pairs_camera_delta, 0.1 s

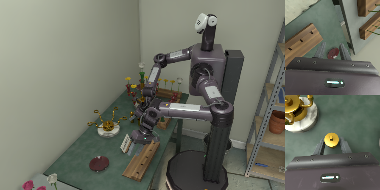R -81 168 1564, -63 57 54, 26 -50 83, 44. L -45 298 1053, -43 88 20, -73 -21 -64, 42. Base. Camera 984, -3 -86 -51

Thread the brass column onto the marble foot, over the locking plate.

R: position x=+1 y=-1 z=+0 | L: position x=+0 y=+0 z=+0 | base forward=+0 left=+0 turn_left=+0.0
